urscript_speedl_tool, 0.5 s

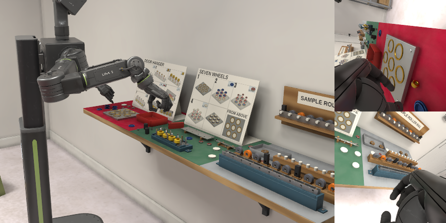R -24 416 1493, 0 100 0, 100 0 -7, 12, tips 14 22 91, 14 57 92, 6 36 62, -8 34 55, -18 33 50. L -326 582 2334, 53 81 25, -44 1 90, 11, tips 13 -23 104, 13 -57 105, 5 -36 62, -9 -34 55, -18 -33 50. Base. Camera 640, 0 27 96, 100 -1 0

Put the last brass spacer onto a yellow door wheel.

speedl(in_tool([0.000, 0.000, 0.000, 0.00, 0.00, 0.00]), a=5) # right
rq_move(216) # right
set_thumb([0.000, 0.000, 0.000]) # right
set_index([0.000, 0.000, 0.000]) # right
set_middle([0.000, 0.000, 0.000]) # right
set_ring([0.000, 0.000, 0.000]) # right
set_little([0.000, 0.000, 0.000]) # right
speedl(in_tool([0.035, -0.018, 0.028, 0.20, -0.04, 0.25]), a=5) # left
rq_move(216) # left
set_thumb([0.000, 0.000, 0.000]) # left
set_index([0.000, 0.000, 0.000]) # left
set_middle([0.000, 0.000, 0.000]) # left
set_ring([0.000, 0.000, 0.000]) # left
set_little([0.000, 0.000, 0.000]) # left
set_base([0.000, 0.000, 0.000])
